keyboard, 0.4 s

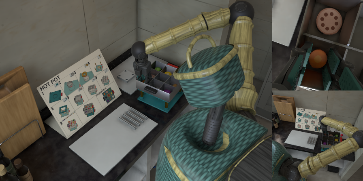R 39 979 1170, 11 98 17, 83 0 -56, 30. Base. Camera 1121, 0 67 74, 100 1 0

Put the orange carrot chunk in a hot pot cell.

> a1 f1 z15
